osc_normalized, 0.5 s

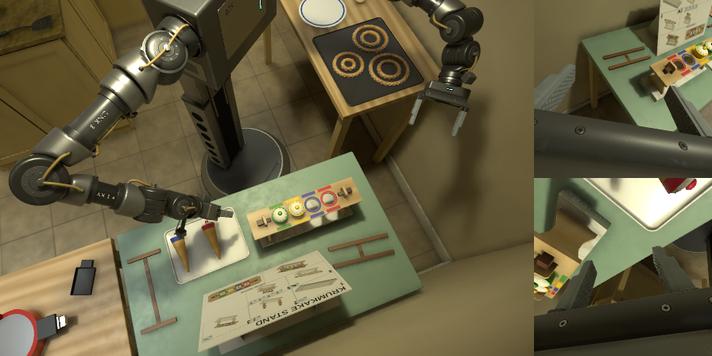R 280 -447 146, 31 37 -88, -91 -14 -38, 70. L 730 57 326, 16 -85 -50, -98 -19 0, 110. Base. Camera 587 -596 1149, -22 30 -93, 86 52 -3

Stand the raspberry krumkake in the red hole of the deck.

[-0.134, -0.072, -0.121, -0.476, -0.066, 0.290, -0.26, 0.000, 0.000, 0.000, 0.000, 0.000, 0.000, -1.00, 0.000, 0.000, 0.000]
